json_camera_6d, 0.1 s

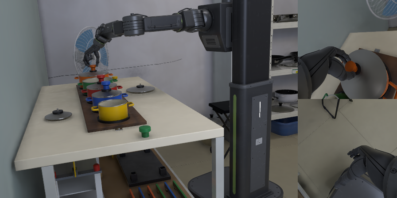R 574 223 2046, -72 69 3, 58 58 58, 81, tips 13 -10 103, 18 89 104, 3 90 105, -11 90 102, -24 88 86. L -313 -191 1669, 6 97 23, 98 -1 -20, 32, tips 14 -16 105, 21 -61 105, 6 -61 105, -9 -36 47, -18 -35 43. Base. Camera 1177, -6 -97 -24
{"right": {"position": [0.574, 0.223, 2.046], "rotation": [-0.386, -0.435, 0.814, 0.575, 0.576, 0.581], "gripper": 0.081, "thumb": [0.013, -0.010, 0.103], "index": [0.018, 0.089, 0.104], "middle": [0.003, 0.090, 0.105], "ring": [-0.011, 0.090, 0.102], "little": [-0.024, 0.088, 0.086]}, "left": {"position": [-0.313, -0.191, 1.669], "rotation": [0.188, -0.239, 0.953, 0.980, -0.011, -0.196], "gripper": 0.032, "thumb": [0.014, -0.016, 0.105], "index": [0.021, -0.061, 0.105], "middle": [0.006, -0.061, 0.105], "ring": [-0.009, -0.036, 0.047], "little": [-0.018, -0.035, 0.043]}, "base": [0.000, 0.000, 0.000]}

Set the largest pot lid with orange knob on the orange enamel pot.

{"right": {"position": [0.574, 0.223, 2.046], "rotation": [-0.386, -0.435, 0.813, 0.576, 0.575, 0.581], "gripper": 0.081, "thumb": [0.013, -0.010, 0.103], "index": [0.018, 0.089, 0.104], "middle": [0.003, 0.090, 0.105], "ring": [-0.011, 0.090, 0.102], "little": [-0.024, 0.088, 0.086]}, "left": {"position": [-0.313, -0.205, 1.668], "rotation": [0.196, -0.239, 0.951, 0.979, -0.011, -0.205], "gripper": 0.044, "thumb": [0.013, -0.007, 0.105], "index": [0.021, -0.069, 0.105], "middle": [0.006, -0.069, 0.105], "ring": [-0.008, -0.035, 0.047], "little": [-0.018, -0.035, 0.045]}, "base": [0.000, 0.000, 0.000]}
